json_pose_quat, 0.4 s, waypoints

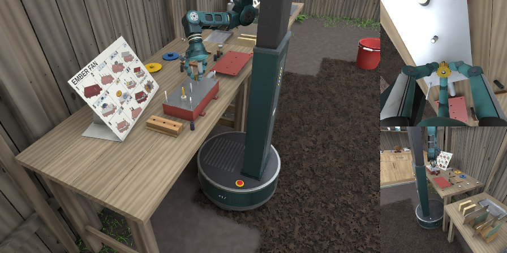R 155 212 926, 1 3 -100, 70 -72 -1, 23, tips 0 -20 152, 17 10 153, -17 10 152. Base. Camera -361 1184 1543, 39 -66 -64, -88 -46 -6
{"arm": {"position": [0.155, 0.212, 0.926], "rotation": [0.010, -0.926, -0.376, -0.010], "gripper": 0.023, "thumb": [0.000, -0.020, 0.152], "index": [0.017, 0.010, 0.153], "middle": [-0.017, 0.010, 0.152]}, "base": [0.000, 0.000, 0.000]}

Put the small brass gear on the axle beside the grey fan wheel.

{"arm": {"position": [0.155, 0.212, 0.916], "gripper": 0.008, "thumb": [0.000, -0.010, 0.148], "index": [0.006, 0.000, 0.147], "middle": [-0.009, 0.004, 0.148]}}
